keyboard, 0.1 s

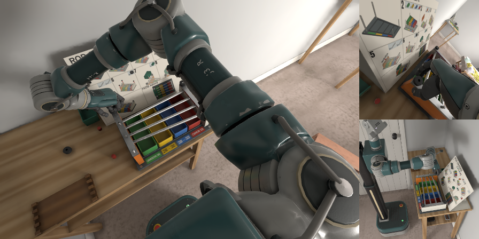R -256 494 341, -1 100 1, 70 0 71, 35, tips 15 22 124, 24 71 125, 7 72 125, -10 41 64, -22 39 58. Base. Head -32 59. Camera 627, 0 85 52, 100 0 0

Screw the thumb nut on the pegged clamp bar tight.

> q12 x1 little 0 0 1
